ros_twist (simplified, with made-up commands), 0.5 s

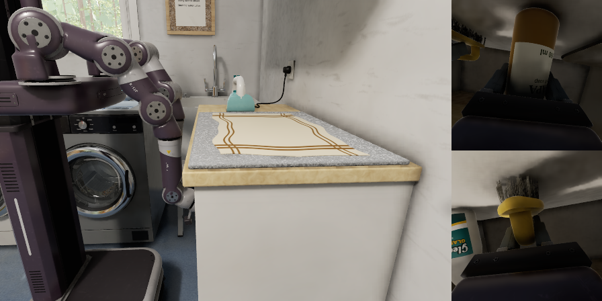R 529 -109 580, 88 1 -47, -1 100 0, 30. L 498 82 609, 90 -17 -41, 18 98 -1, 70. Camera 448 -874 1064, 6 95 -30, 100 -7 0

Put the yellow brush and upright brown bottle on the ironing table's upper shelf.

right_twist: {linear: {x: -0.001, y: -0.001, z: -0.013}, angular: {x: 0.00, y: 0.00, z: 0.00}}
right_gripper: {position: 0.026}
left_twist: {linear: {x: -0.001, y: -0.001, z: -0.011}, angular: {x: 0.00, y: 0.00, z: 0.00}}
left_gripper: {position: 0.066}
